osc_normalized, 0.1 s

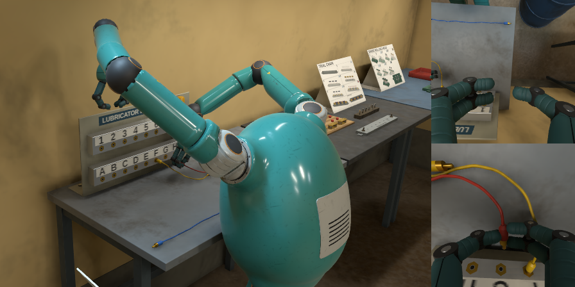R 521 -121 52, 22 4 -98, -19 98 0, 6, tips 0 -11 129, 12 12 128, -12 12 130. L 439 268 386, -13 1 -99, 1 100 1, 24, tips 0 22 129, 12 -20 130, -12 -20 130. Base. Camera -756 1201 861, 60 -72 -36, -75 -65 5

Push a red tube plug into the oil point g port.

[0.039, -0.017, -0.002, -0.001, -0.001, 0.162, 1.00, 0.000, 0.000, 0.000, 0.000, 0.000, 0.000, 0.000, 0.000, 0.000, 0.000, 0.000, 0.000, 0.000, 0.000, 0.000, 0.62, 0.000, 0.000, 0.000, 0.000, 0.000, 0.000, 0.000, 0.000, 0.000, 0.000, 0.000, 0.000]
